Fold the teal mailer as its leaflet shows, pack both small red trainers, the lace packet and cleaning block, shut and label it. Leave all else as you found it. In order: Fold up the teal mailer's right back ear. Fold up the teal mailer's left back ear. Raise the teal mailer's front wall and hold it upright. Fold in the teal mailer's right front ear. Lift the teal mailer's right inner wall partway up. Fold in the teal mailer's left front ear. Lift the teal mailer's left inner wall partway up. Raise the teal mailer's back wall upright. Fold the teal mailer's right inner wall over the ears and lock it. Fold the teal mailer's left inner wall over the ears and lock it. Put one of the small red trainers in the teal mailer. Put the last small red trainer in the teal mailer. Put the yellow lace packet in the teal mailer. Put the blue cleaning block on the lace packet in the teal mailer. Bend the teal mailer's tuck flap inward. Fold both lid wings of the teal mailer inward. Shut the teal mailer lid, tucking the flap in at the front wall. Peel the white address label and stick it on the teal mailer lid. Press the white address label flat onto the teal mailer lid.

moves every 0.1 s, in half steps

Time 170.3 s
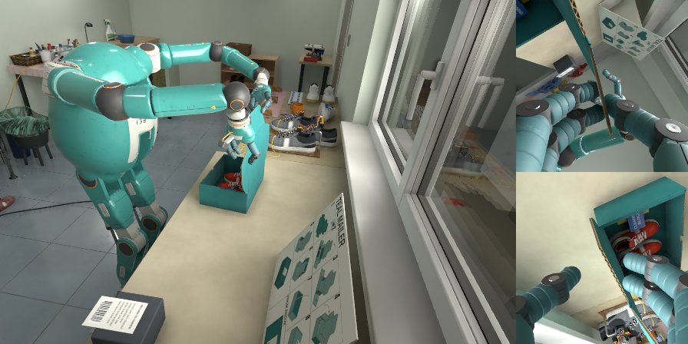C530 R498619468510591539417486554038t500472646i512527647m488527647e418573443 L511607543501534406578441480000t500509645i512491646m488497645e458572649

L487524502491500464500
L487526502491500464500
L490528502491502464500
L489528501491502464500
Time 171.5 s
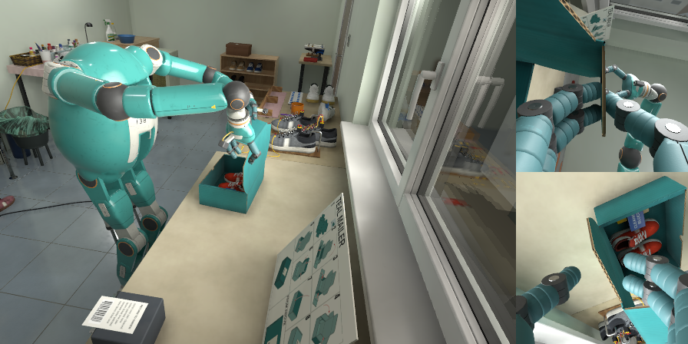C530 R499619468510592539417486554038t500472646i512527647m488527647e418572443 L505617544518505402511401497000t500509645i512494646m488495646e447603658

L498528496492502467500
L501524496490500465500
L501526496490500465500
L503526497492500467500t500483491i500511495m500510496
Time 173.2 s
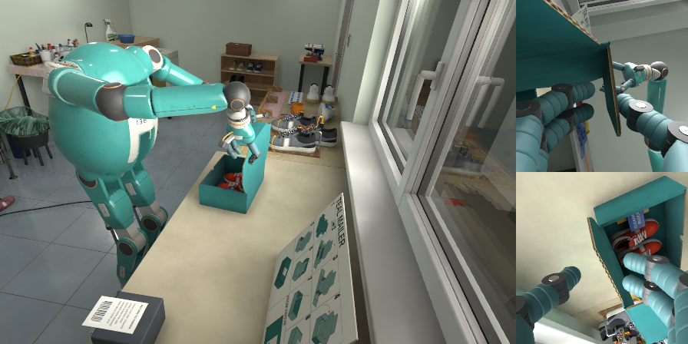C530 R499619468510592539417486554038t500472646i512527647m488527647e418573443 L506622544517491402478403505018t500520646i512485646m488485647e441622653

L497498510503500515500t500509499i500488500m500488499
L494492526507500529500t500510499m500489500
L491482545510500535500t500508499i500492500
L491480560510500535500
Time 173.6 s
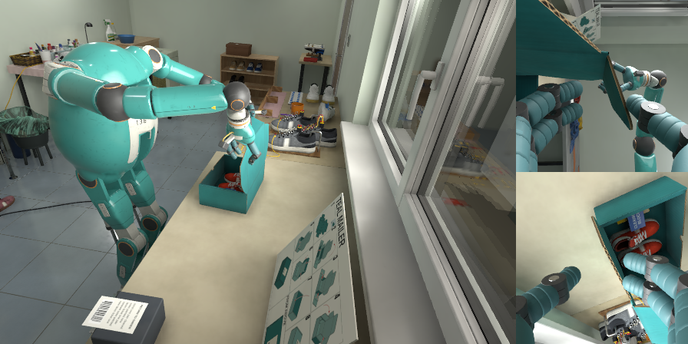C530 R499619468510591539417486554038t500472646i512527647m488527647e418573443 L504619551519499402498400500040t500531645i512474646m488474647e441614660

L501482564510504519500t500501499
L513486556508510499500t500497500
L519488537512516486500
L515492516515522479500t500497501
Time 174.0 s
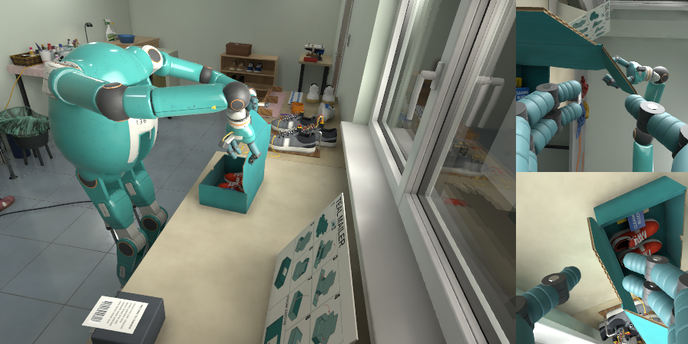C530 R499619468510592539417486554038t500472646i512527647m488527647e418573443 L506617561510508401496400492039t500529645i512473647m488474647e441605665

L512492508516524475500
L510494506516522475500
L509494508516522475500
L509494508519522474500
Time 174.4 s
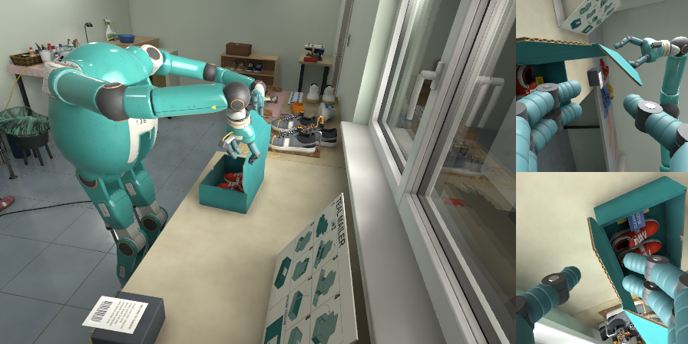C530 R499619468510592539417486554038t500472646i512527647m488527647e418573443 L508615563496519402475405483038t500528646i512473647m488474647e447600661

L509496508519522474500
L508494509516524475500
L509496508518524476500
L513496506518522476500
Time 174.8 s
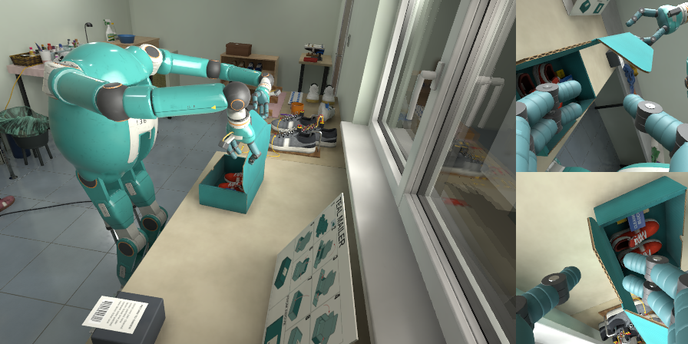C530 R499619468510592539417486554038t500472646i512527647m488527647e418573443 L510615565485534407454414477038t500528646i512473647m488474647e452594655

L513496503516522475500e526468469
L512498502516522475500e524470468
L513496503518522476500
L512498502518522476500
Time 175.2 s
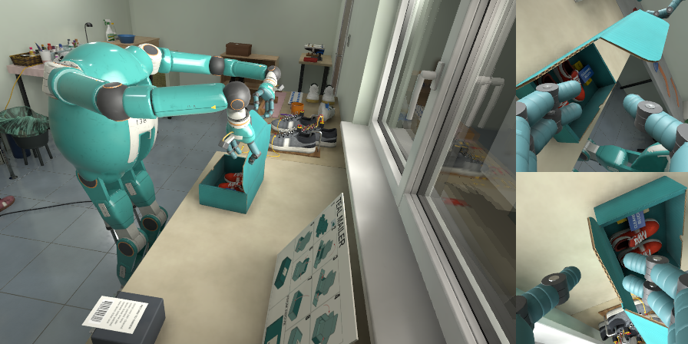C530 R499619468510592539417486554038t500472646i512527647m488527647e418572443 L512614565478546414437426476038t500528646i512473647m488474647e457588649

L513498500518524476500
L514496499518522476500
L513496498516522475500
L511498499518522473500
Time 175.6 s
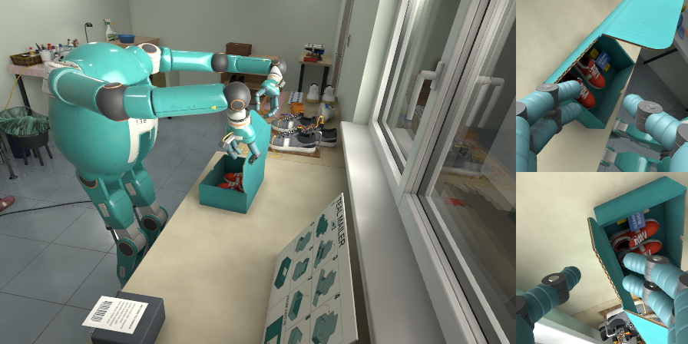C530 R499619468510592539417486554038t500472646i512527647m488527647e418572443 L515614565475563427419445480038t500528646i512473647m488474647e462583641

L511498499519522474500
L513496498518522476500
L513498498516524475500
L513498498516524475500
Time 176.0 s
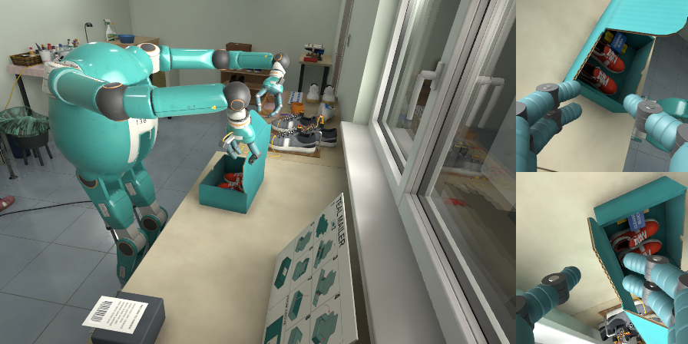C530 R499619468510592539417486554038t500472646i512527647m488527647e418572443 L517614565476576440408463490038t500528646i512473647m488474647e464578634

L511498499518522476500
L510500498518522476500
L511500499518522473500
L512502495516522475500
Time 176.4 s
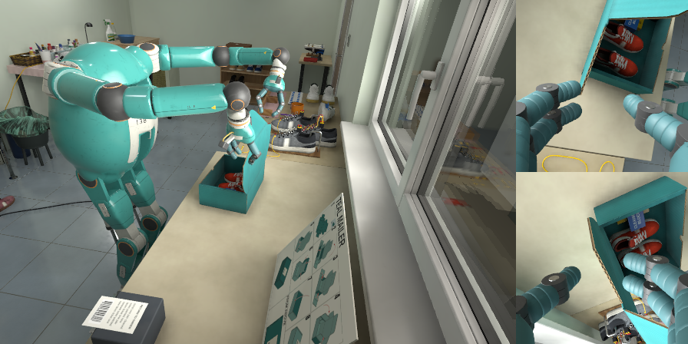C530 R499619468510592539417486554038t500472646i512527647m488527647e418572443 L520614565483587454402482502038t500528646i512473647m488474647e465574630

L519516490514518480500
L527530484512514486500
L522526487506508492500
hold
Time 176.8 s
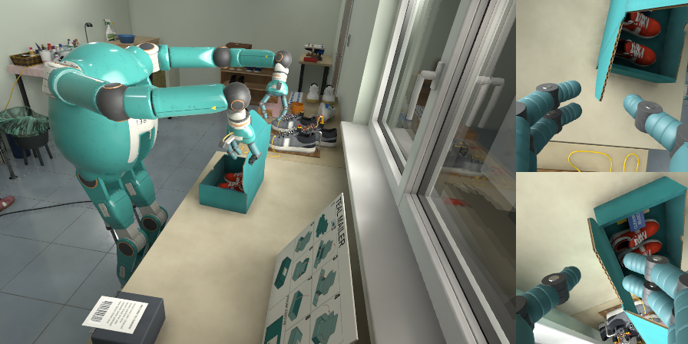C530 R499619468510592539417486554038t500472646i512527647m488527647e418573443 L524619563487591461401490510038t500528646i512473647m488474647e467573623

L502500501500500497500
hold
hold
hold
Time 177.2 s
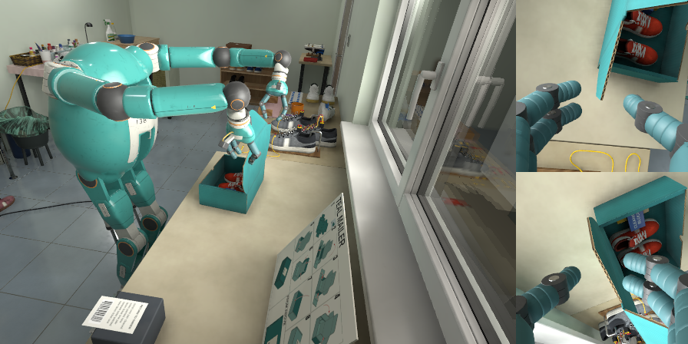C530 R499619468510592539417486554038t500472646i512527647m488527647e418572443 L524619563488591461401491510038t500528646i512473647m488474647e467573623

hold
R503524505501498498500t500502500i500498500m500498500 L493524489498500496500t500497499i500501499m500502499
R509544511501498496500t500508498i500494499m500494499 L488546480498500493500t500492498i500505499m500506499
R510552513t500505500i500495500m500495500 L488554477t500495500i500505500m500505500
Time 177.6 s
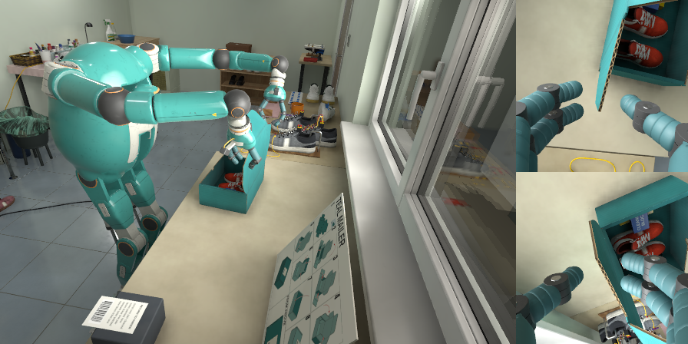C530 R500625470511591540417487554031t500476645i512524646m488524646e418575443 L523625560491591460401494510031t500524645i512476646m488477646e466576625

R507542516t500504500i500495500m500496500 L494540479t500496501
R504524511t500506499i500495499m500495499 L498524487t500499500i500501500m500501500
Rt500501500i500499500m500499500 Lt500490497i500507498m500508498
R500500500498500499500 Lt500499500i500501500m500501500
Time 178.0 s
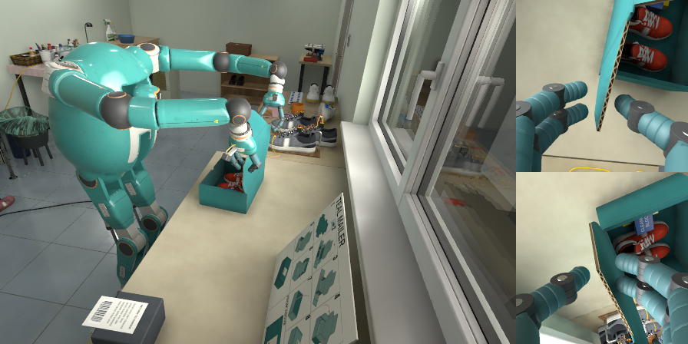C530 R501629472512591539416488554023t500480645i512520646m488520646e419578444 L522629558491591460401495510020t500518644i512480645m488482646e467579625

Rt500502501i500498501m500497501 Lt500498501i500502501m500503501
Ri500496501 Lt500499502i500502502m500503501
Rt500504500m500495500 Lt500497501i500503501
Rt500505500i500495500m500494500 Lt500495500i500505500m500506500
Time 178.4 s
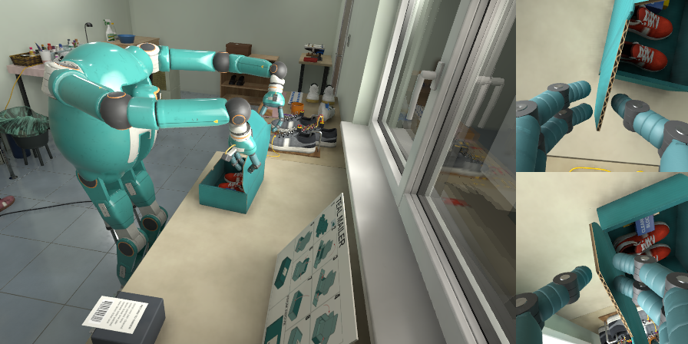C530 R500630472512591539416488554017t500483645i512517647m488517647e418578443 L522630558491591460401494510016t500517646i512482647m488485647e467579625

Rt500505500i500494500m500494500 Lt500494500i500506500m500505500
Rt500504500i500494500m500494500 Lt500494500i500506500m500505500
Rt500505500i500494499m500499499 Lt500495500i500506500m500506500
Rt500505500i500494499m500500499 Lt500495500i500506500m500503500
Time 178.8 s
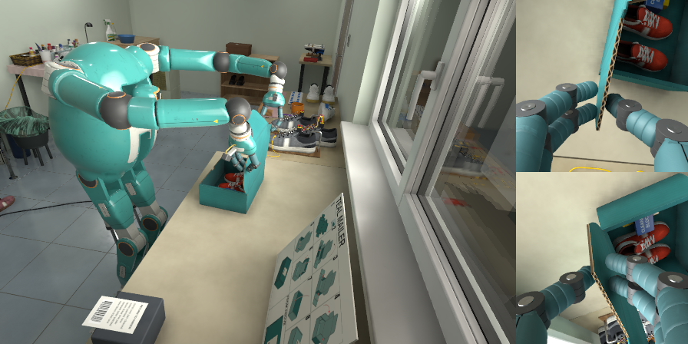C530 R500630472512591539416488553007t500488645i512511647m488513647e418578443 L522630558491591460401494510004t500510646i512489647m488490647e467579625

Rt500505500i500494499 Lt500495500i500506500m500500499
Rt500505500i500495500 Lt500499499i500506499m500499499
Rt500501500i500499500 Lt500493496i500505497m500509497
Rt500507497i500496498m500493498 Lt500486492i500510494m500516494
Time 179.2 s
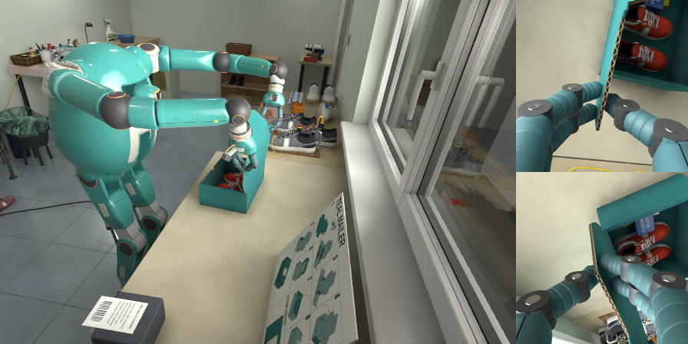C530 R500630471512591539416488554002t500492646i512507647m488515647e418578443 L522630558491591460401494510000t500508645i512493647m488489647e467579625

Rt500514492i500490495m500486495 Lt500479489i500514492m500519492
Rt500519488i500486492m500482492 Lt500480489
R497498500500502500500t500518489m500484493
R490498502500512497500t500518490i500486493m500484493 L490500502500486497500
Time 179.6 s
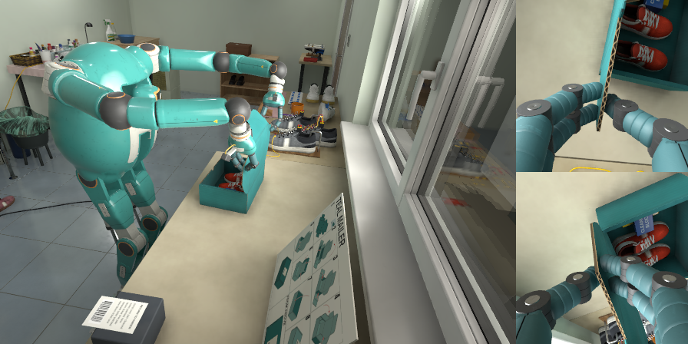C530 R500630472513591539417488555000t500494644i512505645m488512646e418578443 L522630558492591460401495509000t500507645i512494646m488491646e467579625

R480500504497524495500 L480500504498472496500
R474500509498528493500 L475502505498466496500
R474500512498528493500 L475502502498464496500
R478502513498530493500e463484469 L474502499498464496500
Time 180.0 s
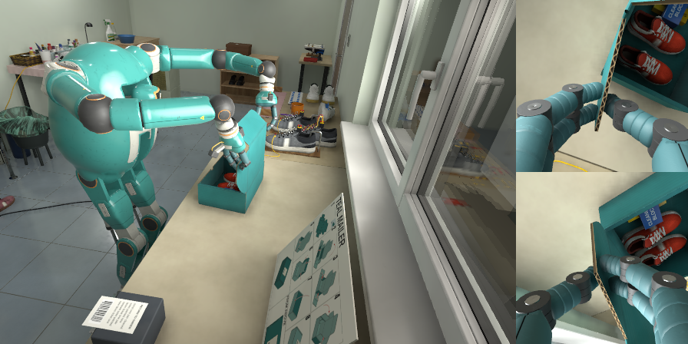C530 R496630473525591533429494570000t500493644i512505645m488512646e410578434 L517630559505591459401498484000t500507645i512494645m488491647e464578636

R480502517495530493500e469482474 L473502498498462496500
R480502520495530493500e474484481 L471502494498460496500e488480529
R481502523497530495500 L474502491500462497500
R484502525497530495500 L475500486500462497500
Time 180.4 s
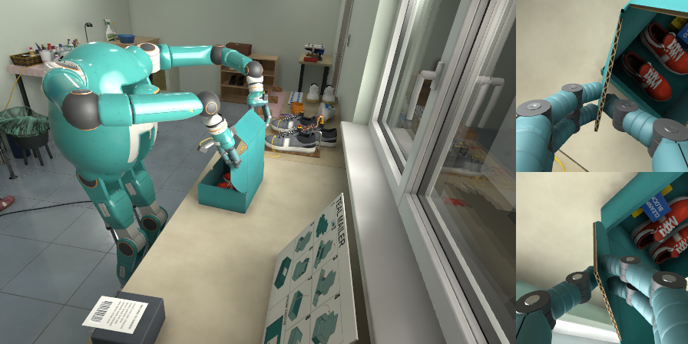C530 R491630476535591523447499585000t500493645i512505645m488510645e403574430 L512630558519591463410501457000t500507644i512494646m488491647e461575643

R488502527495530493500 L477502483498462496500
R488502527497530495500 L477502483497462495500
R488504527500532494500m500488495 L477502483497462495500
R491506526500534494500 L480504483497464495500
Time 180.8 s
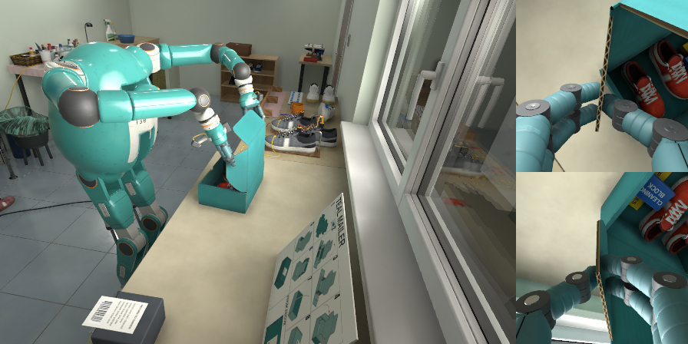C530 R488630481544589512468503595000t500493645i512506645m488509645e402572429 L507630556532589468425504433000t500506644i512493646m488491646e460573644

R491506526500536494500 L480506483495464496500
R490508528499538492500 L480506483494462495500
R490510528501538490500 L479508485494462492500
R491510526502536488500 L479508482495464490500
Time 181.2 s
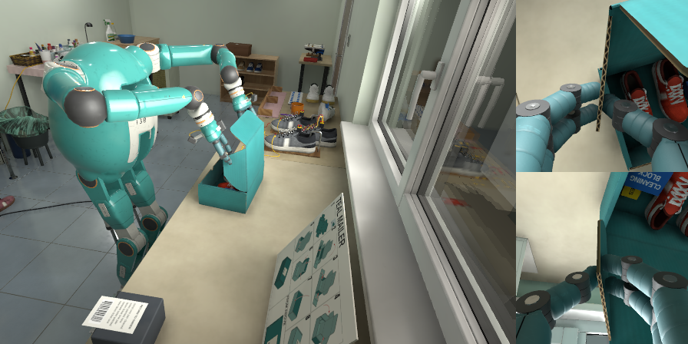C530 R486631485549587501492503600000t500493645i512506645m488508645e405573431 L503631553543587474443503418000t500506644i512493646m488492646e462574641

R492512525502536488500 L479510482492464491500
R492514525500536487500 L480512483491464489500
R492514525502534486500 L480514486492466488500
R491516523501532483500e526520522 L480514483490468487500
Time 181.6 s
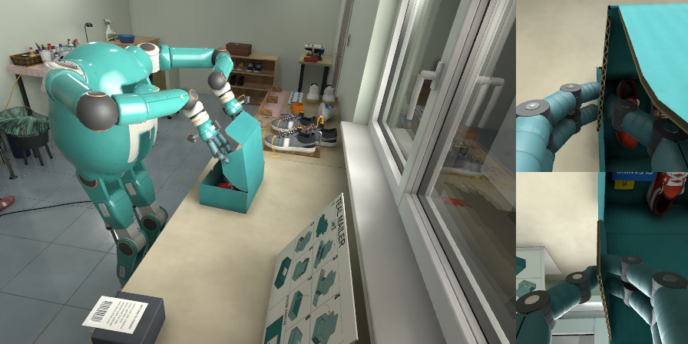C530 R483633490557581487521500598000t500493645i512506645m488508645e409576434 L498633550556581483469501405000t500506644i512492646m488492646e464577636

R488518524501530480500 L479516485489468485500
R486520522501528480500 L479518488489472482500
R486524520501524477500 L478522492488476480500
R483528517499518473500 L475528495487482476500e502538476
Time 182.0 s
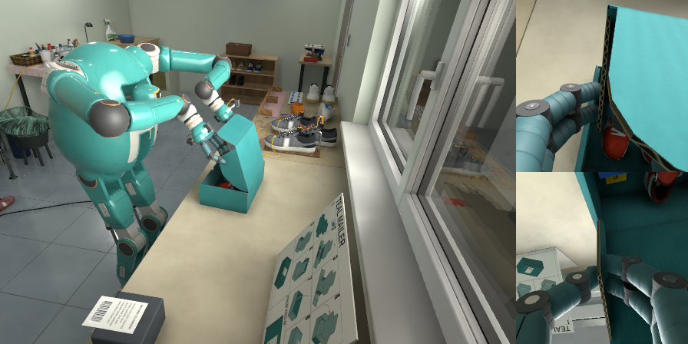C530 R480637494566572477539494592000t500493645i512506645m488509645e413582438 L493637548569572488488495401000t500506644i512492646m488492646e465584629

R478532513496512471500i500484493m500490496 L474532499488488471500
R479532509492504472500 L477532502492496472500
R482532506489500475500 L479530500495502475500e504508477
R485530506491498477500 L479530500495504475500e516446448
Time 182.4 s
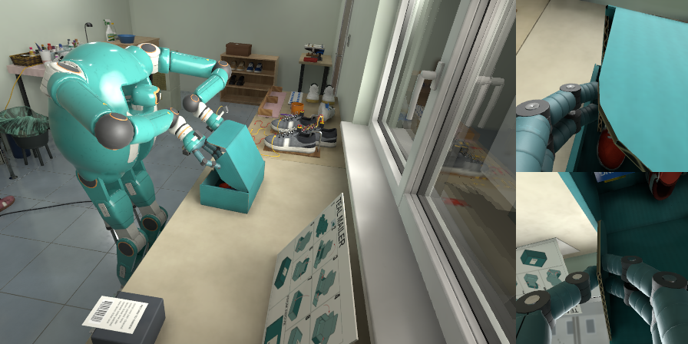C530 R475643496578556472540490591000t500493645i512506646m488508646e414592440 L488643549581556485489490401000t500506644i512492646m488492646e465590626

R487528502491496479500 L480530496497504479500e521400407
R489524501491496482500 L489524504498504480500e510384380
R489522501491496482500 L492524509500502482500e495406370
R490520502490496484500 L497516510500502482500e484436379
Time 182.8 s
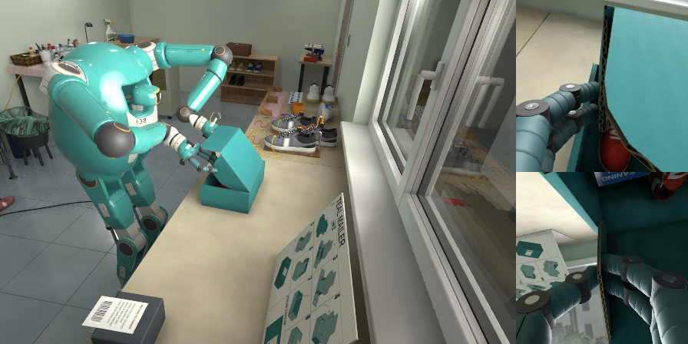C530 R473647496585544471536490593000t500493645i512506646m488508646e413598441 L485648550588544482485490402000t500506644i512492646m488492646e467569604

R493512502 Le487468423
R499506502497500497500 L504502501501500496500
hold
R502502501
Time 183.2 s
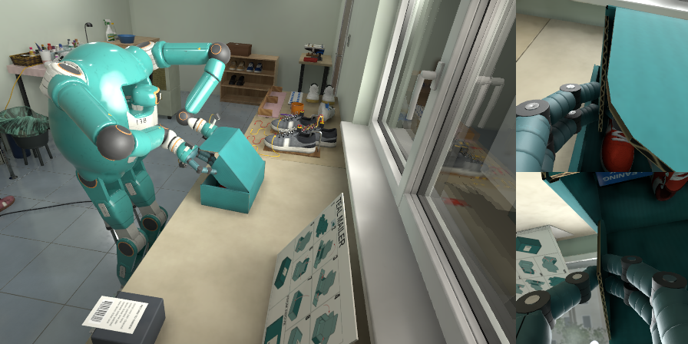C530 R472648496587541471536491593000t500493645i512506646m488509646e413600442 L485648551589541482485491402000t500506644i512492646m488492646e466565595

hold
Lt500483491m500515493
Lt500492496i500507497m500508497
Lt500501500i500500501m500500501
Lt500501500i500498500m500498500
Lt500502500i500497500m500497500
Lt500503499i500497499m500496499
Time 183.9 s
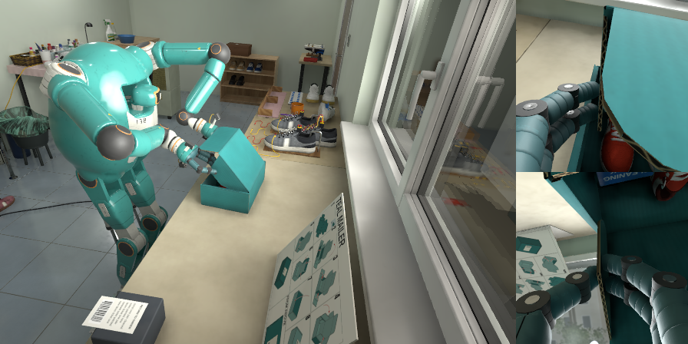C530 R472648496586541471536491593000t500493645i512506646m488509646e413600442 L485648550589541482485491402002t500509645i512489647m488490647e466565594

Lt500506500i500495500m500495500
Lt500506501i500494500m500495500
Lt500505501i500495500m500496500
Li500498500
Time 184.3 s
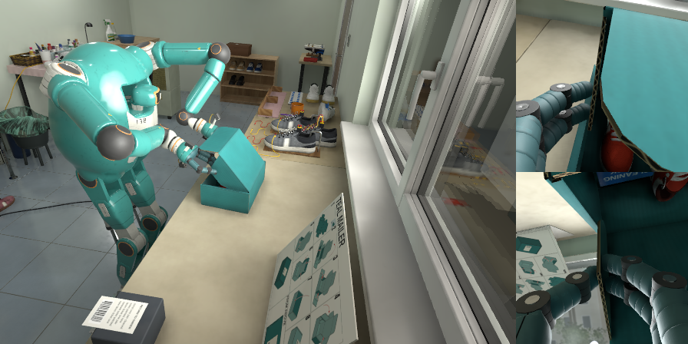C530 R472648496586541471536491593000t500493645i512506646m488509646e413600442 L485648550589541482485491402013t500514645i512484646m488483647e466565594

Lt500502500m500499499
L490498502t500502500
L474494506t500502500
Ri500483492 L463492513
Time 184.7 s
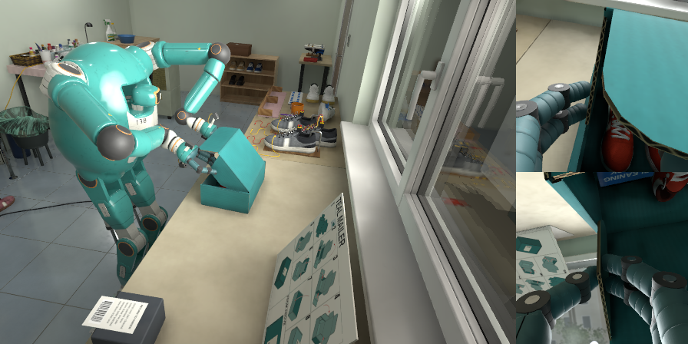C530 R472648496586541471536491593000t500493645i512506646m488509646e413601442 L483648551589541482484491402019t500517645i512483647m488480647e466566594

L462490517m500502499
L478494539m500503499e499490502
L500500571t500502500i500499500m500501500e488454477
L519490592497496503500t500510500i500490500m500491501e478422473
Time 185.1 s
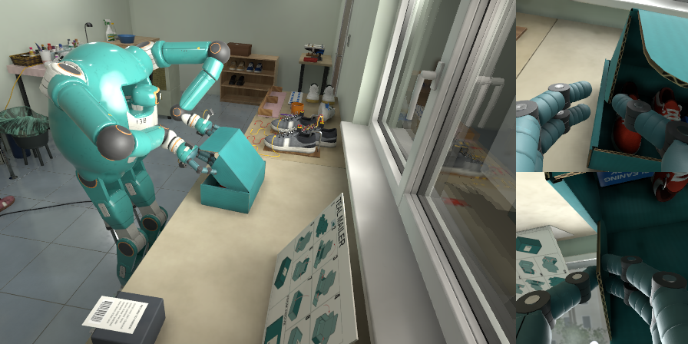C530 R472648496586541471536491593000t500493645i512506646m488509646e413601442 L478647560589541482484491402019t500518645i512483647m488482646e465562592

L526472596497486510500t500518500i500482500m500482501e480410512
L531462584496478517500t500524500i500475500m500476500e486410569
L530460560495476522500t500522500i500478500m500478500e486422609
R502500501500500500500 L530458536492474522500e481432615
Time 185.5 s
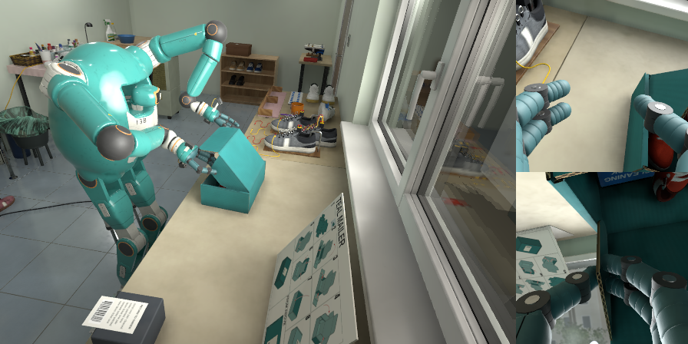C530 R472648496586541471536491593000t500493645i512506646m488509646e413601442 L483641576587548490496487401058t500538646i512463647m488464647e461544604

L527458515491474523500e474446596
L524460499492472525500e472456573
R500502500 L518462491492472525500e476468556
L513464488492474525500e479478540
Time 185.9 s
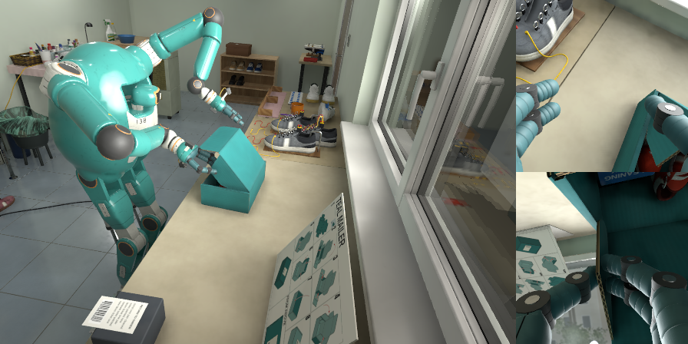C530 R472648496587541471536491593000t500493645i512506646m488509646e413600442 L489632579578563503518482403078t500548646i512453647m488453647e456534621

L510470488492474525500e487488531
L509468484492474522500e490488515
L504474480492474525500
L502476476492474525500
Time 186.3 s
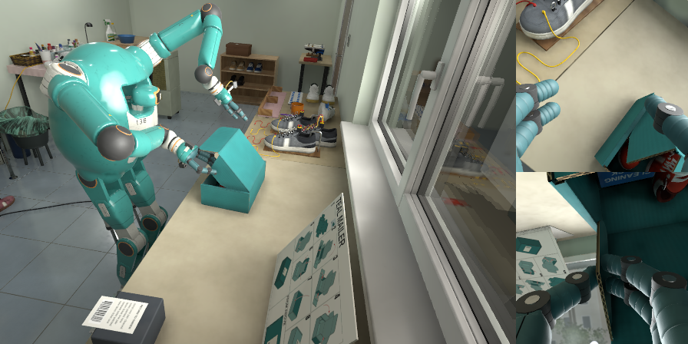C530 R472648496586541471536491593000t500493645i512506646m488509646e413601442 L490625575562577514542482411078t500548646i512453647m488453647e453531625

L501476472492472525500
L497480469493472523500
L496482465492474522500
L494484464491474523500
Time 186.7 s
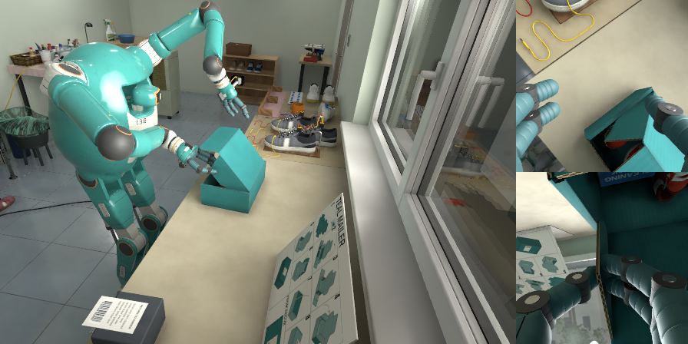C530 R472648496587541471536491593000t500493645i512506646m488509646e413601442 L489620568544588519561486422078t500548646i512453647m488453647e453530620

L493486462492474525500
L491488458492474525500
L491488455492474525500
L491488455491474523500
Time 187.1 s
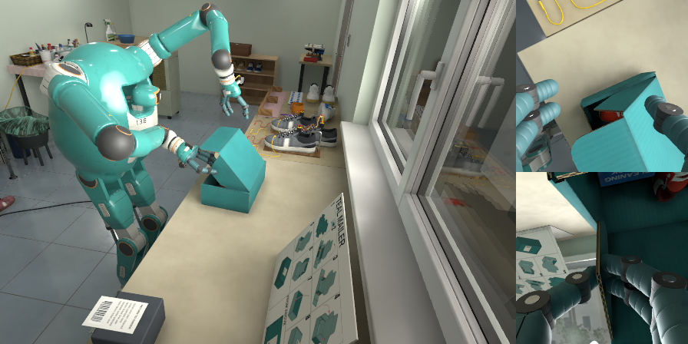C530 R472648496587541471536491593000t500493645i512506646m488509646e413601442 L487618559523595521577495437078t500548646i512453647m488453647e455532614

L489488457492472522500
L489490457493472523500
L489492454492474525500e507516464
L489498454491474523500
